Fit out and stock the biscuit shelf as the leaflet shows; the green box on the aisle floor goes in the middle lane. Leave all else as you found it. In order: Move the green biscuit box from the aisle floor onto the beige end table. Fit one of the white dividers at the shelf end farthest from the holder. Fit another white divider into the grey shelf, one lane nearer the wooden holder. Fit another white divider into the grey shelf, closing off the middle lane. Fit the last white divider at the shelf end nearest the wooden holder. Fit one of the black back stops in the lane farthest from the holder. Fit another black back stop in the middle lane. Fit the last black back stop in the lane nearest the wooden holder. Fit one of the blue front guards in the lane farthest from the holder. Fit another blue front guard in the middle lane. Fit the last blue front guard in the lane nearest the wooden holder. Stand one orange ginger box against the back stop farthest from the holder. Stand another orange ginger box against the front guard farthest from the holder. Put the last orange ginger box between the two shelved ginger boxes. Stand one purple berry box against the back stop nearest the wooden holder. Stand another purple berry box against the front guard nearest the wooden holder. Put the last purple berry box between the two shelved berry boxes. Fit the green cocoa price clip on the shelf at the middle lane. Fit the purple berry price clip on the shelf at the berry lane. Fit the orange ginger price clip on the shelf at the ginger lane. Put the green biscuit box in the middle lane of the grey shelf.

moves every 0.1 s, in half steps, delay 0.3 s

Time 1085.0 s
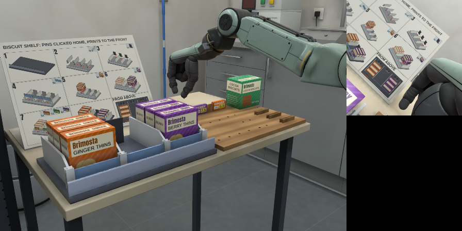C518 R504561493485597517430477568006t520539648i521575649m508553589r487548579e590528400

R499528509
R501518502500502500500
hold
hold
hold
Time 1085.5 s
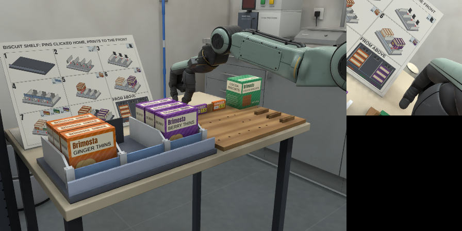C518 R504571501486597519441476577008t520537648i521575650m508553590r487548580e588527403

R500518500
R498534501t500501500
R498532501t500504501i500497501
R500520500
R502512499t500504500i500496500
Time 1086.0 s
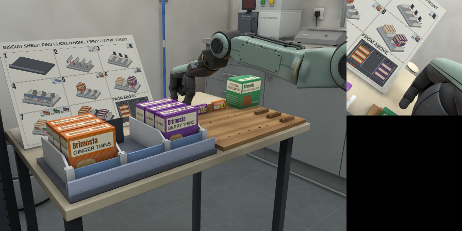C518 R504574501486597519442476578008t520537648i521575650m508553590r487548580e588527403

Rt499506500i500494500
Rt500506500i501494500
Rt500505500i501495500
Rt500503499r500500499
Rt501506497i501493497m500500497r500500497
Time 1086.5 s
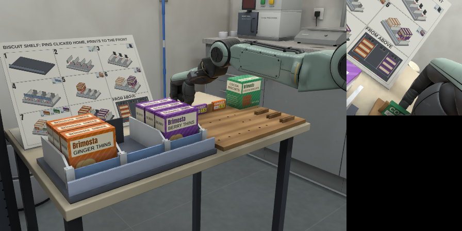C518 R504578501486597519442476578000t520543649i521570651m508553590r487548580e588527403

Rt501508497i501491497m500499496r500500496
Ri501492497
R500488500t500509497i501491497m500500496r500500496
R499470498m500500496
R498440494t501509498r500500497
R497408488m500500496r500501497
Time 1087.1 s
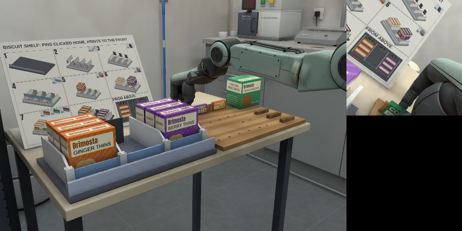C518 R504578501486597519442476578000t520544649i522569650m508552586r487548577e588527403

R492398464
R487410430500500500500i501492498m500500496r500501497
R482434400
R479462383m500500497r500501497
R476482376
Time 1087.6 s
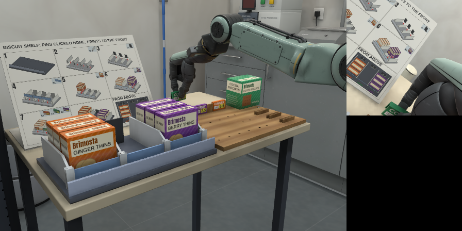C518 R503560497485597519442476578000t519544649i522568650m508553581r487549572e588527401

R475494372m500501498r500501498
R477498371
R477498371
R475500372
R475504372
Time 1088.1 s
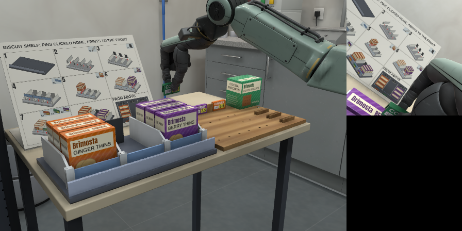C518 R498550466485597520442475578000t519544649i522568651m508553577r487550568e593532387

R478520375
R478540380
R482562402
R487578434
R493574466
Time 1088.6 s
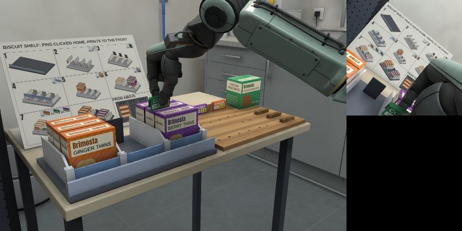C518 R491551432485597520442475578000t519544649i522568651m508554577r487551568e598534376

R499550486
R500524496
R500508500
hold
hold
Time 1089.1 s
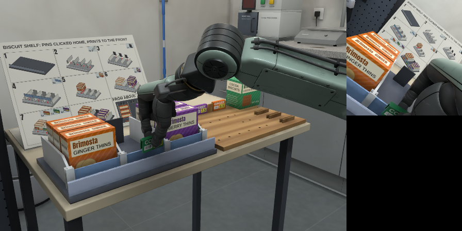C518 R488568416486597520442476578000t519544649i522568651m508554577r487551568e602534373

R501506502499508503500
R500514504497514503500
R499518503499510503500
R498520501
R499522503
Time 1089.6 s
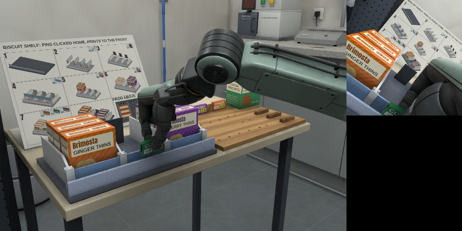C518 R488569416485597519444476579000t519544649i522568651m508554577r487551568e602534373

R499522503t502510497m500501499r500501500
R499520503
R498520501
R498516501
R498510501
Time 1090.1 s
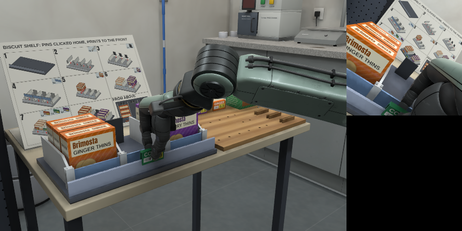C518 R488575417485597520448475582000t519544649i522568651m508554576r487551568e601534373

hold
R501502502
hold
hold
R501500502t502505499i501496499
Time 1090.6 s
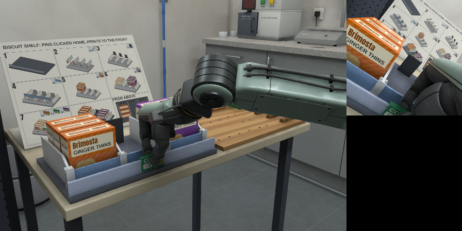C518 R488578417485597519448475582000t519544649i522568651m508555576r487552568e601534373

Rt500499500i500499500
Ri500501500
hold
R500500500t500499500i500501500
Ri500502500
Rt500495500i499506500m500500501r500500501
R500492500t500495499i499505499m500501504r500498505
R500474500t500497499m500498508r500497508
R500448504m500498510r500497508
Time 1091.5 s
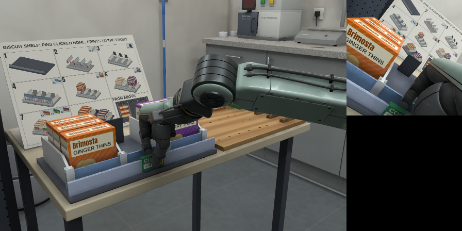C518 R488578417485597520448475582002t519541649i522570651m508555576r487552568e601534373

R503416512m500499505r500499506
R510402530t501499500i500501500m500500503r500500504
R521408558t500499500m500500503r500500503
R530430585499498498500m500499504
R535458604m500500503
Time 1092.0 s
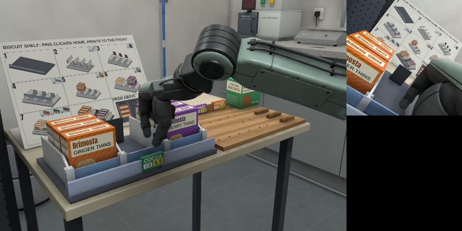C518 R488564419485597520448475581007t519538648i521575650m508553585r487548577e601534373

R539482614m500500502
R540500617502498499500
R542508617
R541510615502498499500
R540510616
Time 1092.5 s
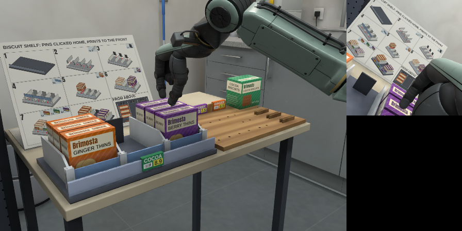C518 R497551445485597518446476581008t519537648i521576650m508552589r487548580e599534378

R540510617503498501500
R540512617
R540510617502500499500
R540514616502498499500
R539524614502498499500
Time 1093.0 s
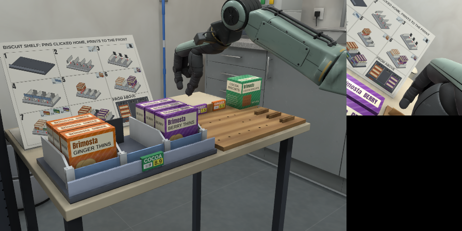C518 R508553477485597519444476579008t519537648i521576650m508552590r487548580e597532387

R537540604
R531560589502500499500
R521568563
R510560530
R501540508
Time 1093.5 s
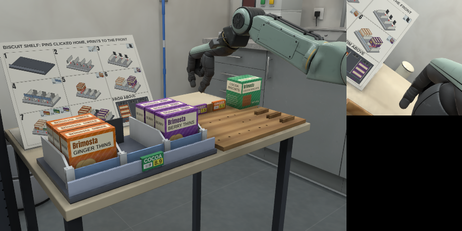C518 R519561507485597518442476578008t519537648i521576650m508552590r487548580e593528403

R499518498
hold
R499502498
hold
R497510499500498500500
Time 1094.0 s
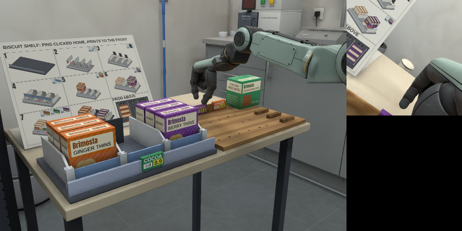C518 R521571514485597519442476578008t519537648i521576650m508552590r487548580e593526407

R497526497
R499534498t500502500i500497500
R499528498t500504500i500496500
R500518500i500495500
Rt500503500i501495500
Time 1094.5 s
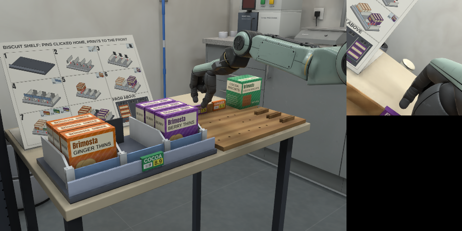C518 R521575514485597519442476578008t519537648i521576650m508552590r487548580e593526407

Rt500503500i501495500
Rt500503500i501495500
Rt500503500i499500500
Rt500499500i500498499
Rt500503499i501494498m500500498r500500499
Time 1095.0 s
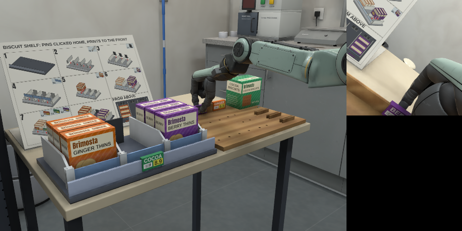C518 R521578514485597519442476578000t520542648i522570651m508552590r487548580e593527407

Rt501506498i502491497m500499496r500500496
hold
R500492500m500500496r500500496
R499474498m500500496r500500497
R500456494m500500496r500500497
